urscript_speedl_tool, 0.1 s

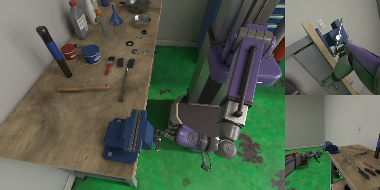R 72 611 249, -72 55 43, -62 -78 -3, 67, tips 15 -10 122, 12 107 116, 6 36 87, -9 32 78, -18 33 71. Camera 1455, -3 79 61, 100 4 0

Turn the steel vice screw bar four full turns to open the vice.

speedl(in_tool([0.192, 0.004, -0.048, 0.00, 0.00, 0.00]), a=5)
rq_move(80)
set_thumb([0.000, 0.000, 0.000])
set_index([0.010, -0.010, 0.002])
set_middle([0.000, 0.000, 0.000])
set_ring([0.000, 0.000, 0.000])
set_little([0.000, 0.000, 0.000])
